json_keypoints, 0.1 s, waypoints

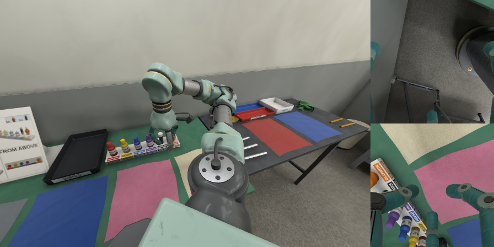R 250 -384 176, 0 0 -100, 25 97 0, 43, tips 0 -29 147, 26 15 147, -26 15 147. L 523 330 239, 0 0 -100, 0 -100 0, 142, tips 0 82 147, 71 -41 147, -71 -41 147. Base. Head -69 35. Camera 57 -83 518, 29 -76 -58, -93 -36 0
{"right": {"points": [250.7, -384.0, 295.5, 242.5, -414.4, 175.5, 258.5, -353.2, 175.6], "thumb": [0.0, -29.2, 147.0], "index": [25.8, 15.2, 146.8], "middle": [-25.7, 14.9, 146.7]}, "left": {"points": [523.7, 330.3, 358.8, 523.5, 249.2, 238.8, 523.5, 411.3, 238.8], "thumb": [0.0, 82.0, 146.6], "index": [71.1, -41.1, 146.5], "middle": [-71.1, -41.0, 146.5]}, "base": [0.0, 0.0, 0.000], "head": [-1.202, 0.619]}

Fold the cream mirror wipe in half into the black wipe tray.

{"right": {"points": [250.8, -383.6, 295.6, 242.6, -413.8, 175.6, 258.5, -353.3, 175.6], "thumb": [0.0, -29.4, 147.1], "index": [25.6, 14.9, 147.1], "middle": [-25.9, 14.9, 146.7]}, "left": {"points": [523.5, 330.6, 358.6, 523.5, 249.5, 238.6, 523.4, 411.6, 238.5]}, "base": [-65.1, -24.2, -0.234], "head": [-1.201, 0.620]}
